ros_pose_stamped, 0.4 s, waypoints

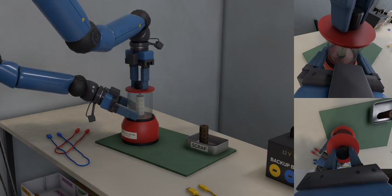R 602 7 215, 0 0 -100, 18 -98 0, 37. L 588 16 117, 71 -57 -42, -63 -77 -1, 94. Base. Camera -302 -1194 570, 59 76 -26, 79 -62 0
right_pose: {position: {x: 0.6022, y: 0.0073, z: 0.2147}, orientation: {x: 0.996, y: 0.091, z: 0.002, w: 0.001}}
right_gripper: {position: 0.0369}
left_pose: {position: {x: 0.5877, y: 0.0158, z: 0.1169}, orientation: {x: 0.791, y: -0.286, z: 0.511, w: 0.176}}
left_gripper: {position: 0.0940}
base: {forward: 0.0000, left: 0.0000, turn_left: 0.000}

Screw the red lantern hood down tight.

right_pose: {position: {x: 0.6046, y: 0.0070, z: 0.2134}, orientation: {x: 0.978, y: -0.211, z: 0.001, w: 0.002}}
right_gripper: {position: 0.0004}
left_pose: {position: {x: 0.5886, y: 0.0166, z: 0.1097}, orientation: {x: 0.797, y: -0.282, z: 0.504, w: 0.177}}
base: {forward: 0.0000, left: 0.0001, turn_left: 0.000}
